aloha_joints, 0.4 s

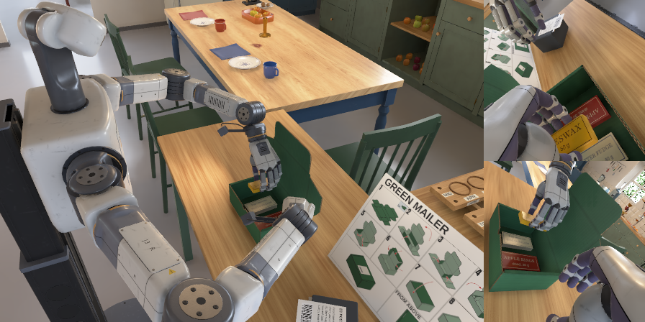R joints 91 77 -107 114 115 -29 -40, 492 -239 954, 14 22 -97, 52 81 26, 45, tips 15 17 124, 21 77 126, 4 77 125, -12 77 121, -28 79 109. L joints 73 30 -82 93 93 -58 -30, 516 -2 908, -1 1 -100, -4 100 1, 35, tips 15 -20 125, 22 -70 126, 4 -70 125, -12 -70 122, -27 -66 109. Torso joints 698. Base. Camera 123 -854 1700, 29 74 -60, 93 -38 -2
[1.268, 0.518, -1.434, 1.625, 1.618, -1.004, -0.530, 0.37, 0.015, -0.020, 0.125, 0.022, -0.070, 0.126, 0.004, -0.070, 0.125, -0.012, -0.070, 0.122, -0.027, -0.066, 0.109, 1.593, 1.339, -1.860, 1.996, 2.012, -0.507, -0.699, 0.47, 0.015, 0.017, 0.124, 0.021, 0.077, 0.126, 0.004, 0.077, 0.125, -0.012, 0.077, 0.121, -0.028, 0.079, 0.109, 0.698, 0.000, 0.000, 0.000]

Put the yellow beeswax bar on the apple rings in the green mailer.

[1.223, 0.340, -1.487, 1.475, 1.542, -0.924, -0.505, 0.21, 0.014, -0.034, 0.122, 0.022, -0.063, 0.124, 0.004, -0.067, 0.124, -0.012, -0.069, 0.121, -0.027, -0.066, 0.109, 1.594, 1.338, -1.861, 1.998, 2.007, -0.506, -0.692, 0.47, 0.015, 0.018, 0.124, 0.021, 0.077, 0.125, 0.004, 0.077, 0.125, -0.012, 0.077, 0.121, -0.028, 0.079, 0.109, 0.698, 0.000, 0.000, 0.000]
